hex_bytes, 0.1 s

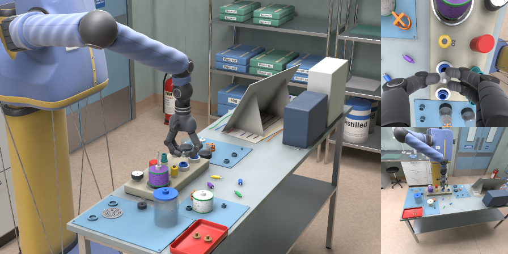R -30 992 2123, 0 100 1, -86 0 50, 12, tips 0 -20 159, 15 11 160, -15 17 160. Base. Camera 1052, 0 38 92, 100 0 0

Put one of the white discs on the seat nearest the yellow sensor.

80080081F8058097F7FFF80080080080080B80D800800800800800800
